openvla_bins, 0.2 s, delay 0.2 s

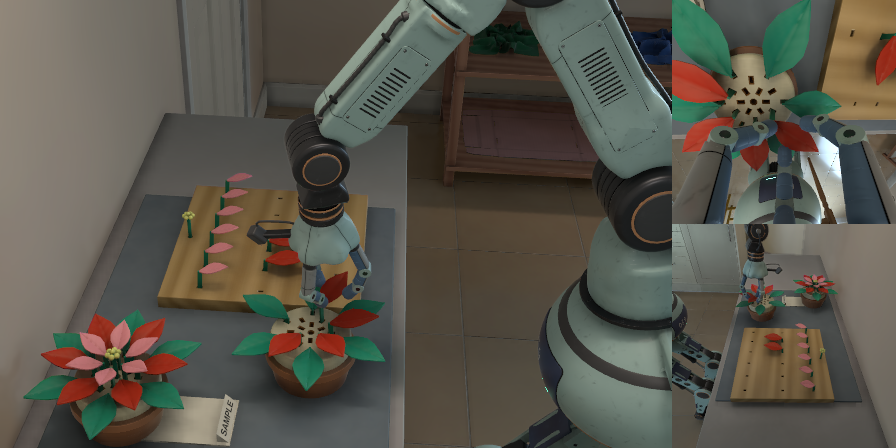R -11 96 1302, 5 74 67, 50 -60 62, 33, tips 0 -18 145, 24 15 147, -23 14 147. Base. Camera 976, 2 -81 -59

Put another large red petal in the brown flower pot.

128 128 127 131 129 127 31 128 128 128 128 128 128 128 128 128 128 128 128
